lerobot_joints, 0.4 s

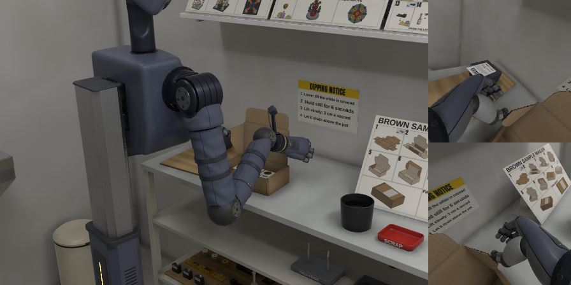R joints -1 13 -18 120 -12 -57 95, 547 -141 147, 60 57 -56, 67 -74 -3, 27, tips 15 26 125, 21 68 125, 4 68 126, -13 69 121, -28 71 109. L joints 0 21 -39 126 -40 -85 132, 482 160 145, 78 -28 -56, -31 -95 4, 28, tips 15 -26 124, 21 -69 125, 4 -68 125, -13 -69 121, -28 -71 109. Torso joints 841. Base. Camera -806 -1396 878, 58 73 -36, 77 -63 -4
{"right_j1.pos": -0.7, "right_j2.pos": 12.8, "right_j3.pos": -17.6, "right_j4.pos": 119.5, "right_j5.pos": -11.6, "right_j6.pos": -56.7, "right_j7.pos": 95.2, "right_grip.pos": 29, "right_thumb_x.pos": 14.8, "right_thumb_y.pos": 25.7, "right_thumb_z.pos": 124.6, "right_index_x.pos": 20.8, "right_index_y.pos": 68.3, "right_index_z.pos": 125.4, "right_middle_x.pos": 3.9, "right_middle_y.pos": 68.0, "right_middle_z.pos": 125.6, "right_ring_x.pos": -12.7, "right_ring_y.pos": 68.8, "right_ring_z.pos": 121.4, "right_little_x.pos": -27.8, "right_little_y.pos": 71.2, "right_little_z.pos": 108.8, "left_j1.pos": -0.1, "left_j2.pos": 20.6, "left_j3.pos": -39.0, "left_j4.pos": 126.2, "left_j5.pos": -39.8, "left_j6.pos": -84.6, "left_j7.pos": 131.8, "left_grip.pos": 29, "left_thumb_x.pos": 14.8, "left_thumb_y.pos": -25.5, "left_thumb_z.pos": 124.3, "left_index_x.pos": 20.9, "left_index_y.pos": -68.7, "left_index_z.pos": 125.3, "left_middle_x.pos": 4.1, "left_middle_y.pos": -68.3, "left_middle_z.pos": 125.1, "left_ring_x.pos": -12.7, "left_ring_y.pos": -68.8, "left_ring_z.pos": 121.3, "left_little_x.pos": -27.9, "left_little_y.pos": -71.0, "left_little_z.pos": 109.2, "t1.pos": 841.0, "forward.pos": 0.0, "left.pos": 0.0, "turn_left.pos": 0.0}

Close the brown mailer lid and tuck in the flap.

{"right_j1.pos": -1.1, "right_j2.pos": 11.8, "right_j3.pos": -22.3, "right_j4.pos": 120.8, "right_j5.pos": -18.6, "right_j6.pos": -59.9, "right_j7.pos": 100.4, "right_grip.pos": 29, "right_thumb_x.pos": 14.9, "right_thumb_y.pos": 25.4, "right_thumb_z.pos": 124.6, "right_index_x.pos": 20.7, "right_index_y.pos": 68.4, "right_index_z.pos": 124.9, "right_middle_x.pos": 4.0, "right_middle_y.pos": 68.0, "right_middle_z.pos": 125.7, "right_ring_x.pos": -12.8, "right_ring_y.pos": 68.8, "right_ring_z.pos": 121.4, "right_little_x.pos": -27.7, "right_little_y.pos": 71.1, "right_little_z.pos": 108.8, "left_j1.pos": 1.4, "left_j2.pos": 15.4, "left_j3.pos": -42.2, "left_j4.pos": 124.1, "left_j5.pos": -44.4, "left_j6.pos": -88.4, "left_j7.pos": 131.4, "left_grip.pos": 29, "left_thumb_x.pos": 15.5, "left_thumb_y.pos": -25.1, "left_thumb_z.pos": 123.9, "left_index_x.pos": 20.9, "left_index_y.pos": -68.8, "left_index_z.pos": 125.3, "left_middle_x.pos": 4.1, "left_middle_y.pos": -68.2, "left_middle_z.pos": 125.2, "left_ring_x.pos": -12.8, "left_ring_y.pos": -68.8, "left_ring_z.pos": 121.4, "left_little_x.pos": -27.8, "left_little_y.pos": -70.8, "left_little_z.pos": 109.2, "t1.pos": 840.3, "forward.pos": 0.0, "left.pos": 0.0, "turn_left.pos": 0.0}
